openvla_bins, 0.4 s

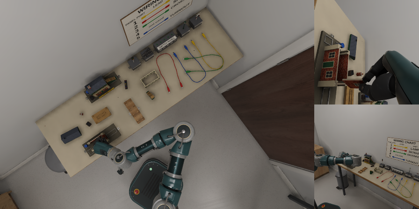R -304 195 1140, -20 -48 85, -98 10 -18, 0, tips 15 37 125, 17 51 125, 6 45 63, -10 42 56, -22 42 51. Base. Camera 1277, 0 -10 -99

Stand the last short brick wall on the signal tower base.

90 149 121 128 123 73 0 129 128 127 127 129 128 128 128 128 128 129 127 128 128 128 128 128 128
